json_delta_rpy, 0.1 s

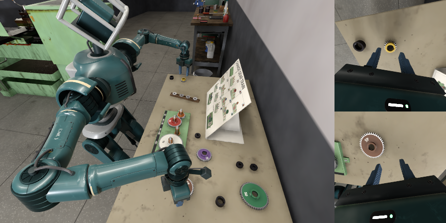R 430 -391 111, 0 0 -100, 44 -90 1, 51. L 338 520 66, 0 0 -100, 93 -38 0, 50. Base. Camera 464 -624 687, -17 73 -66, 98 20 -3

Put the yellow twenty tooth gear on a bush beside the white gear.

{"left": {"position": {"x": 0.1, "y": 0.0, "z": -12.0}, "rotation": {"roll": -0.2, "pitch": 0.5, "yaw": 0.5}}}
